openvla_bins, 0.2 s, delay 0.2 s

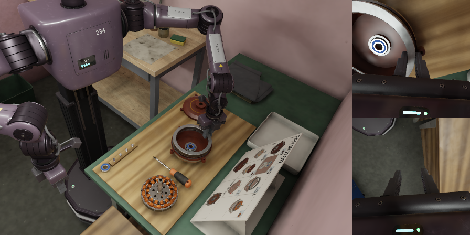R -369 208 802, -8 69 72, 70 55 -45, 39. L 137 75 1120, -10 70 71, 90 -24 36, 15. Base. Camera 924, 8 -69 -72

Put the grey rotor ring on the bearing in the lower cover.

128 128 128 128 128 128 90 128 128 128 128 128 128 0 128 128 128
